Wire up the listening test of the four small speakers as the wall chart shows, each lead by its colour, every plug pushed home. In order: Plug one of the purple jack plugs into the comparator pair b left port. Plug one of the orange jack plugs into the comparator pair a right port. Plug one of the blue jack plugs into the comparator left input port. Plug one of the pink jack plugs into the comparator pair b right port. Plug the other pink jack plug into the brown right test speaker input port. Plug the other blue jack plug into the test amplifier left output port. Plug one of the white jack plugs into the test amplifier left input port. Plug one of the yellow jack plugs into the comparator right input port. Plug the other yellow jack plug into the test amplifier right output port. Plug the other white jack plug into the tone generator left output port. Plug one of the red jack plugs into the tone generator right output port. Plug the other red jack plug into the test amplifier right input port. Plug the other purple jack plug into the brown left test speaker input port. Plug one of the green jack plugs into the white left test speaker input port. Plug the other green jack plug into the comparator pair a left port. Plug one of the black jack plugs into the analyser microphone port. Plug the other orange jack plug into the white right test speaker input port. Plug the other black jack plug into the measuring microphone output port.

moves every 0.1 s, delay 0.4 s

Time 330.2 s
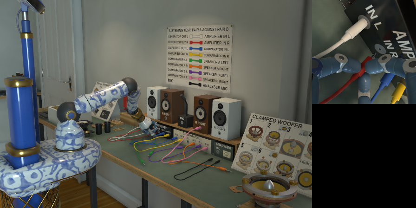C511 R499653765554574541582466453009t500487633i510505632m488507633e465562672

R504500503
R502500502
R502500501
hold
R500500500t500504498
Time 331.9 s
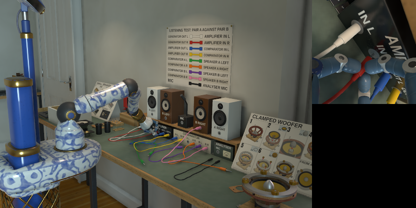C511 R501652767557568546581464454008t500487633i509504632m488507633e466563671

R503499503t500508495i495497496m510493492
R505500504t500509494i494497496m511492491
R505500504t500510494i494497496m513492491
R504500503
hold
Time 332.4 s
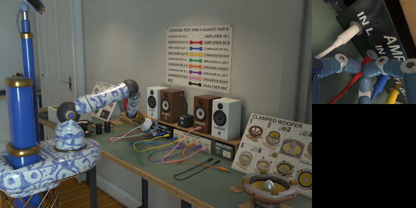C511 R501652767559564549580462453006t500487633i505503629m489508633e466564670

Rm513492490
hold
hold
R501500500
R501500499501500499500t500507495i499499500m509494493
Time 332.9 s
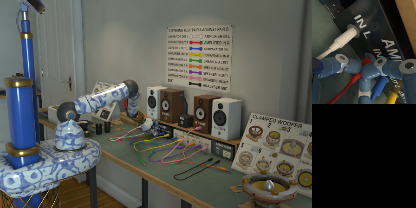C511 R502652768559564549580462453004t500487633i504502627m489508633e466565671

R500501498502500497500t500501498i505503503m502498497
R498501498503500496500t500496499i510506505m497500499
R496502496505500494500t500495499i511507505m496501499
R494503495506500492500m495500500
R495502496506500492500t500497500i504502501m496501500
R497502497505500494500m497501500
R498501498
